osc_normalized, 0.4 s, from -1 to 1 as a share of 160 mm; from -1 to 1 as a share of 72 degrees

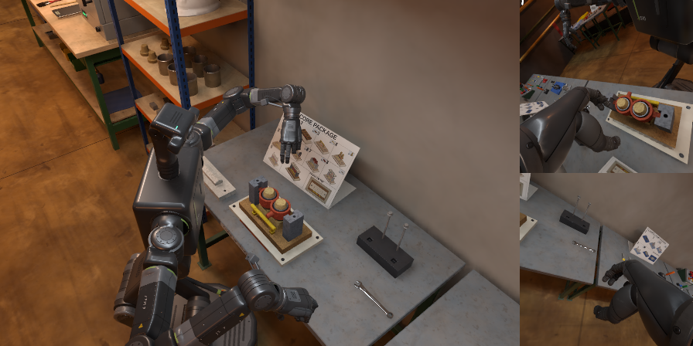R 374 -391 1164, 0 0 -100, 95 31 0, 50, tips 15 14 124, 23 79 126, 6 80 126, -10 40 66, -22 39 59. L 369 244 1174, 0 0 -100, 6 100 0, 63, tips 15 -8 124, 24 -85 125, 6 -85 125, -10 -40 66, -21 -39 59. Base. Camera 299 -924 2185, -2 72 -69, 100 2 0

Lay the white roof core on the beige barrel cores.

[-0.002, 0.002, 0.001, 0.000, 0.000, 0.000, -0.05, 0.000, 0.000, 0.000, 0.000, 0.000, 0.000, 0.000, 0.000, 0.000, 0.000, 0.000, 0.000, 0.000, 0.000, 0.000, 0.020, 0.230, 0.057, 0.000, -0.001, 0.223, -0.31, 0.000, 0.000, 0.000, 0.000, 0.000, 0.000, 0.000, 0.000, 0.000, 0.000, 0.000, 0.000, 0.000, 0.000, 0.000, 0.000, 0.000, 0.000]
